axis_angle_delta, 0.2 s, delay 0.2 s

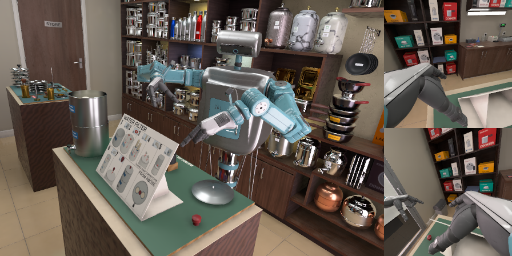R 534 -55 386, 7 81 -58, 100 -9 0, 72, tips 15 -12 123, 15 106 124, 6 44 74. L 635 171 323, -4 -62 -78, -100 9 -2, 72, tips 15 12 123, 15 -106 124, 6 -44 75. Base. Camera 1261 589 632, -77 -54 -34, -59 80 7

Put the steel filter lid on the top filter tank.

right position: -3.9 5.3 -8.6; rotation: -0.98 0.10 -0.17 16.7; gripper: 7.2; thumb: 0.1 0.1 0.0; index: 0.0 0.0 0.0; middle: 0.1 0.0 0.0
left position: -6.6 3.0 -6.5; rotation: 0.97 -0.07 -0.23 11.0; gripper: 7.1; thumb: 0.1 -0.1 0.0; index: 0.0 0.1 0.0; middle: 0.0 0.0 0.0
